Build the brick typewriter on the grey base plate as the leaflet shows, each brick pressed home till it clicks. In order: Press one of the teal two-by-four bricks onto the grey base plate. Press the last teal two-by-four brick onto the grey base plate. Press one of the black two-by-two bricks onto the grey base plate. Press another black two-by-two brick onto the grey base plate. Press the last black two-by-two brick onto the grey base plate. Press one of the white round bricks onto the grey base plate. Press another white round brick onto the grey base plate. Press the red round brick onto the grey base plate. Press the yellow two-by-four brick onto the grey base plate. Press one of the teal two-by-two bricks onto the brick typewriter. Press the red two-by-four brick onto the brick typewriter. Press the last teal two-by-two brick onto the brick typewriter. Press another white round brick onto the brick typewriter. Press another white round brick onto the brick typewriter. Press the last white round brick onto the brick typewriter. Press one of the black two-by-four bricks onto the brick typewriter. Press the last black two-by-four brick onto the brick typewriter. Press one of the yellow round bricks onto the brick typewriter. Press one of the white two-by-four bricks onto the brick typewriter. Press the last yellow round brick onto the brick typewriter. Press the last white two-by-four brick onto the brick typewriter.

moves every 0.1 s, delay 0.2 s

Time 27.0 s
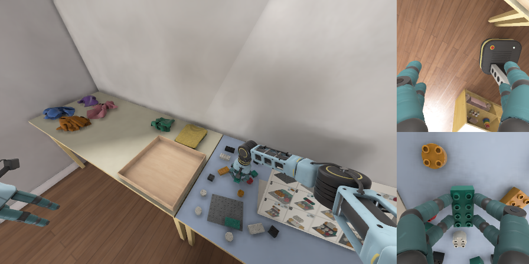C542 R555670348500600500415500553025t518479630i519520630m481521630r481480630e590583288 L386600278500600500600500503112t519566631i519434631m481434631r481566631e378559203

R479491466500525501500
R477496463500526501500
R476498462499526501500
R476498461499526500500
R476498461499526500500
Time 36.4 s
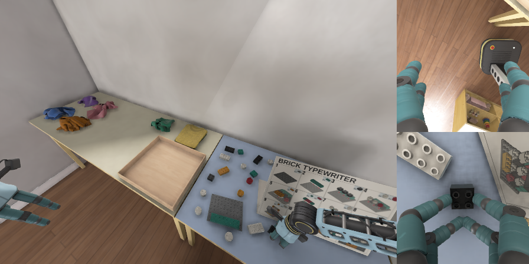C542 R585679284500600500574500568024t518479629i519520630m481505626r481495626e625570247 L386600279500600500600500503112t519566631i519434631m481434631r481566631e377559204

R500493499
R500485499500499500500t501530485
R500479500500494500500
R499477500500489500500
R497477502500483500500
R492477503500478501500
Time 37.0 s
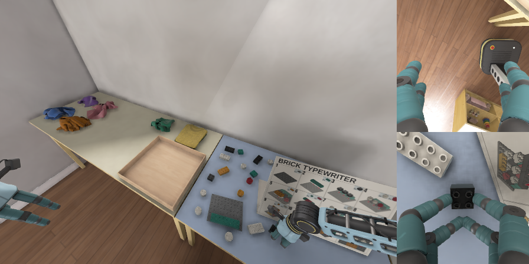C542 R585675284500600500572500570024t519479629i519520630m481505626r481495626e626567245 L386600279500600500600500503112t519566631i519434631m481434631r481566631e377559204

R487482506500476501500
R481488508500475501500
R478493511500475500500
R476496512500474500500
R475498512501474500500
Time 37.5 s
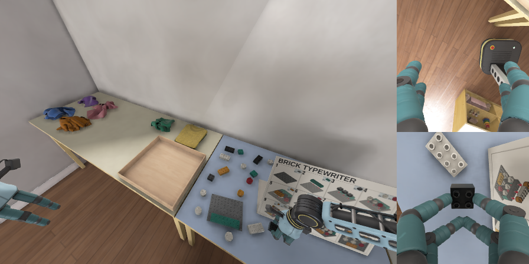C542 R579667287499600500544500590024t519479629i519520630m481505626r481495626e626566246 L386600279500600500600500503112t519566631i519434631m481434631r481566631e377559204

R475499512501474501500
R475499512501475501500e491513520
R475499512500475501500e491511521
R476499512500475501500
R475499512501474501500
